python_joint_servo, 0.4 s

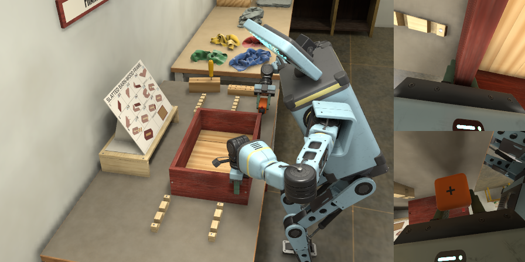R joints 123 117 -116 131 126 -60 93, 254 -344 69, 10 76 -64, -99 13 0, 42. L joints 124 74 -102 131 -95 83 50, 382 321 73, 1 0 -100, -14 -99 0, 19. Torso joints 368. Base. Camera 390 1494 1117, 10 -83 -55, -99 -10 -3
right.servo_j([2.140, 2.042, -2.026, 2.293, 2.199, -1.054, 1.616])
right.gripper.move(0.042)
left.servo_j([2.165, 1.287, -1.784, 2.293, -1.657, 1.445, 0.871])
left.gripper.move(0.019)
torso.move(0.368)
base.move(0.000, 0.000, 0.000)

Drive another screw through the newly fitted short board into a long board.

right.servo_j([2.134, 2.034, -2.025, 2.313, 2.193, -1.033, 1.634])
right.gripper.move(0.032)
left.servo_j([2.165, 1.286, -1.785, 2.295, -1.657, 1.444, 0.873])
left.gripper.move(0.000)
